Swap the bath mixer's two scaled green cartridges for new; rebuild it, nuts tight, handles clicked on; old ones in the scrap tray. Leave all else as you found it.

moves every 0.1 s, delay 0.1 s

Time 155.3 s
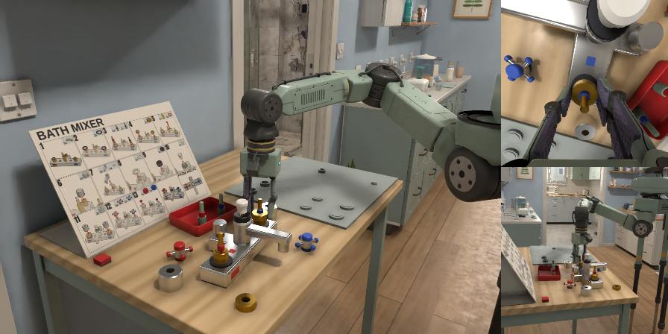C519 R505605470499600499412500548038e582538518

hold
hold
hold
R501500502501499499515
R501500502501495499508
R501500502501483500500
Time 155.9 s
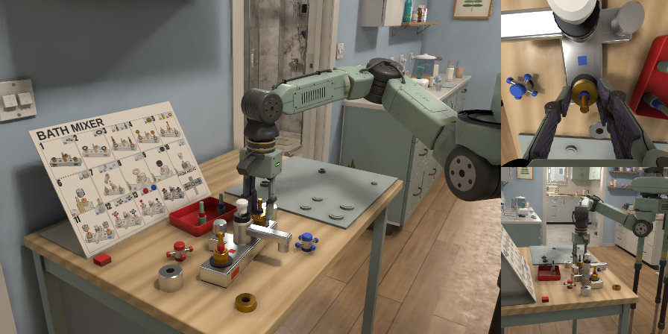C519 R505605471500600500413500549042e582537517

R500500500500470500500
R500501500500458500500e498512503
R499500500500450500500
R500500500500449500500e498514504
R500500500500448500500
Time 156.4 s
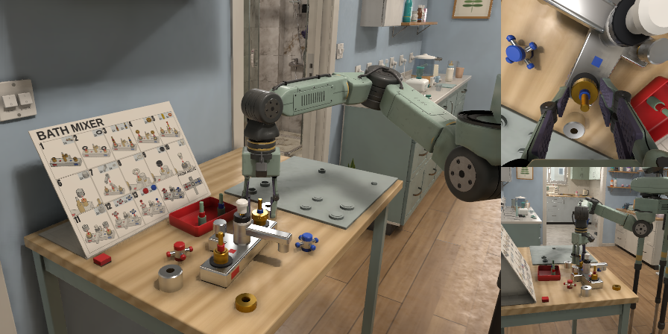C519 R505605471500600500404500472046e581544519

R500500500501448500500e497512502
R500500501501448500500
R500500500500448500500e498512502
R500501500500449500500
R499500500500448500500e497510501
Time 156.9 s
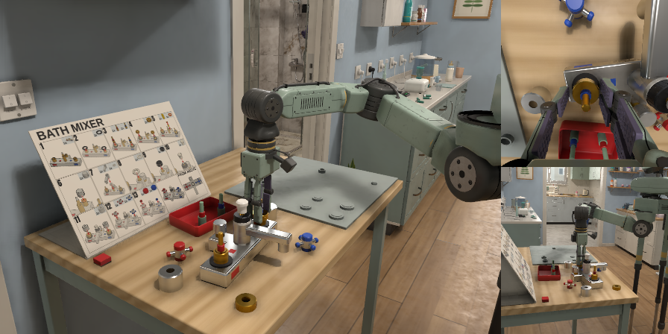C519 R505605471500600500462500408046e580551521

R499500500500449500500
R499500500501448500500e496509500
R500500500501449500500
R500500500500448500500e497509500
R500500500500448500500
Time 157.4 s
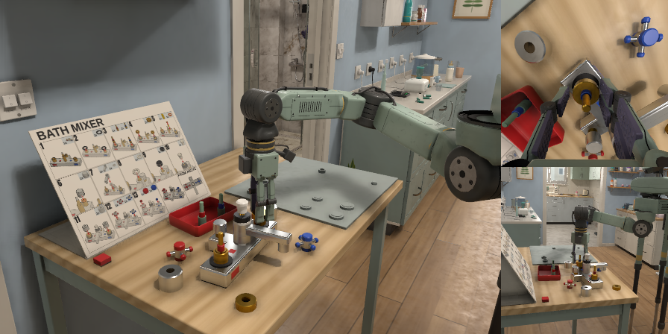C519 R505605471500600500556500417046e579557521

R500500500500448500500e498507500
R500500499500449500500
R500500499501449500500e498506500
R500500499501447500500e499496499
R500500500500449500500e501490499
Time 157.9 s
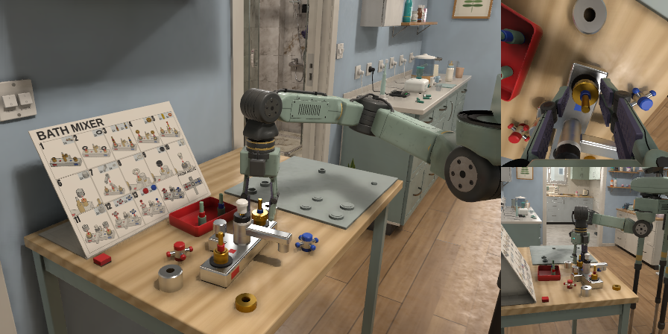C519 R505605471500600500599500512046e578559521

R500500500500448500500e501496500
R500500500500449500500
R500500499500448500500e498508500
R500500500500448500500e500502500
R501500500500448500500e501491499
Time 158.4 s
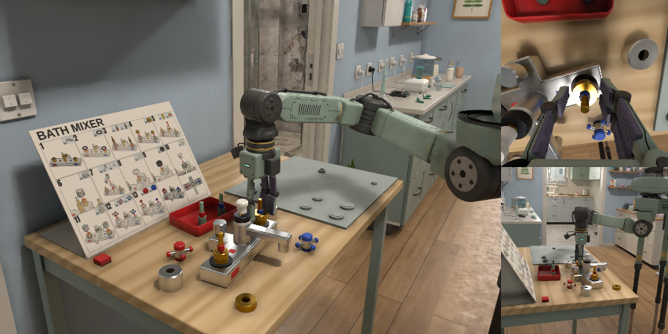C519 R505605470500600500544500590046e578560521

R501500500500448500500e502493500
R500500500500451500500
R500500500500464500500e499504500
R500500500500477500482
hold
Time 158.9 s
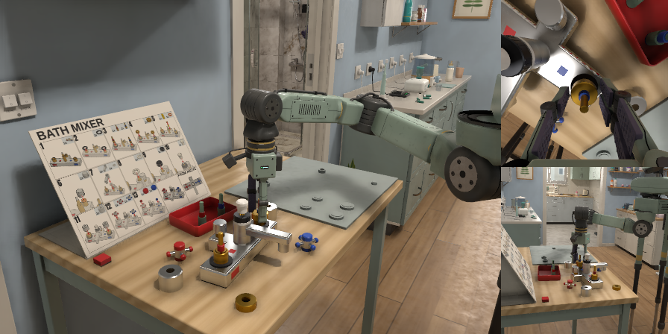C519 R505605471500600500469500595045e578559521

R500500500500502500500
R500500500500517500500
R499500501500530500500e501495500
R499500501500541500500
R499500501500548500500e503490500
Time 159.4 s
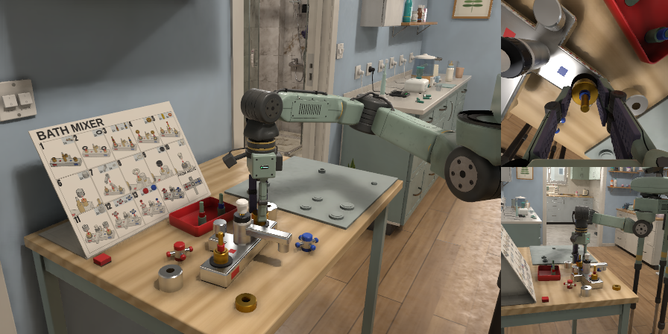C519 R505605470500600500507500600037e578558521

R499501501500551500500
R499501501500552500500e501492499
R499501501500553500500
R499501501500552500500e502490499
R499500501500551500500
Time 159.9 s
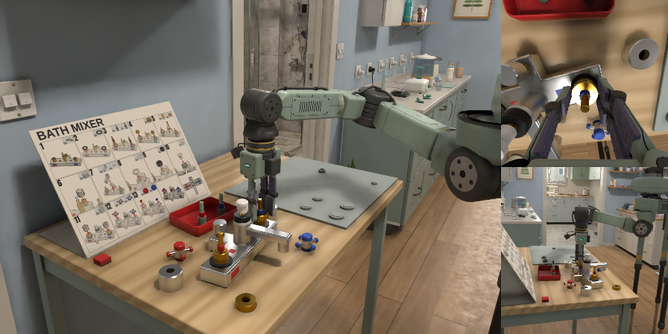C519 R505605470500600500586500550037e579553521

R499501501500551500500e502487498
R499500501500552500500
R499501501500551500500e501487497
R499500501500551500500
R499501501500552500500e502487497
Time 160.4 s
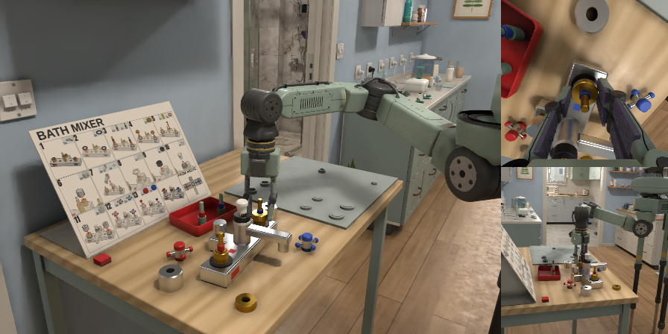C519 R505605470500600500595500467037e581546520

R499501501500552500500
R499501502500552500500e502485496
R499501501500551500500
R499501501500552500500e501495499
R499501501500551500500e500502501
